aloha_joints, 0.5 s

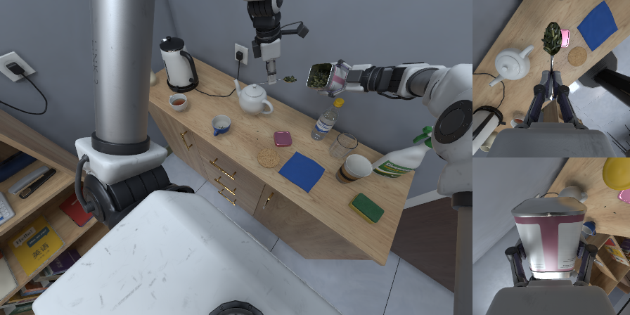R joints 116 -20 53 82 -58 -164, 719 139 283, 14 87 -48, -62 -29 -72, 73. L joints 148 11 97 3 -42 124, 592 279 296, 15 -18 -97, -73 -68 1, 6. Torso joints 697. Camera 109 44 673, 39 31 -87, 63 -78 0
[2.580, 0.188, 1.696, 0.059, -0.741, 2.165, 0.06, 2.017, -0.343, 0.929, 1.436, -1.015, -2.857, 0.76, 0.697]

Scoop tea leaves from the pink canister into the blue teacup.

[2.450, 0.442, 1.579, -0.118, -0.838, 1.622, 0.00, 2.019, -0.342, 0.932, 1.436, -1.017, -2.860, 0.62, 0.697]
